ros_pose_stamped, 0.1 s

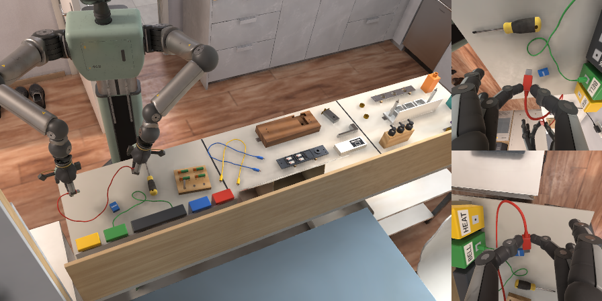R 595 -203 166, 14 -6 -99, -92 -39 -10, 9, tips 0 -14 143, 23 77 145, 0 12 146, -23 77 145. L 532 53 182, -3 -33 -94, 100 -8 -1, 9, tips 0 14 143, 23 -77 145, 0 -12 146, -23 -77 146. Base. Camera 1575 116 1558, -61 19 -77, 20 98 7
right_pose: {position: {x: 0.5947, y: -0.2028, z: 0.1662}, orientation: {x: -0.830, y: 0.553, z: -0.075, w: 0.013}}
right_gripper: {position: 0.0087}
right_thumb: {thumb_x: 0.0000, thumb_y: -0.0143, thumb_z: 0.1433}
right_index: {index_x: 0.0230, index_y: 0.0770, index_z: 0.1455}
right_middle: {middle_x: 0.0000, middle_y: 0.0120, middle_z: 0.1461}
right_ring: {ring_x: -0.0230, ring_y: 0.0775, ring_z: 0.1453}
left_pose: {position: {x: 0.5322, y: 0.0528, z: 0.1815}, orientation: {x: 0.724, y: 0.670, z: -0.125, w: 0.110}}
left_gripper: {position: 0.0087}
left_thumb: {thumb_x: 0.0000, thumb_y: 0.0141, thumb_z: 0.1435}
left_index: {index_x: 0.0230, index_y: -0.0774, index_z: 0.1452}
left_middle: {middle_x: 0.0000, middle_y: -0.0123, middle_z: 0.1455}
left_ring: {ring_x: -0.0230, ring_y: -0.0770, ring_z: 0.1457}
base: {forward: 0.0000, left: 0.0000, turn_left: 0.000}

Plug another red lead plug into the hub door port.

right_pose: {position: {x: 0.5995, y: -0.2063, z: 0.1783}, orientation: {x: -0.757, y: 0.648, z: -0.080, w: 0.036}}
right_gripper: {position: 0.0000}
right_thumb: {thumb_x: 0.0000, thumb_y: 0.0106, thumb_z: 0.1303}
right_index: {index_x: 0.0230, index_y: 0.0771, index_z: 0.1448}
right_middle: {middle_x: 0.0000, middle_y: -0.0280, middle_z: 0.1191}
right_ring: {ring_x: -0.0230, ring_y: 0.0773, ring_z: 0.1447}
left_pose: {position: {x: 0.5398, y: 0.0557, z: 0.1917}, orientation: {x: 0.803, y: 0.572, z: -0.077, w: 0.150}}
left_gripper: {position: 0.0000}
left_thumb: {thumb_x: 0.0000, thumb_y: -0.0162, thumb_z: 0.1249}
left_index: {index_x: 0.0230, index_y: -0.0770, index_z: 0.1459}
left_middle: {middle_x: 0.0000, middle_y: 0.0329, middle_z: 0.1106}
left_ring: {ring_x: -0.0230, ring_y: -0.0771, ring_z: 0.1456}
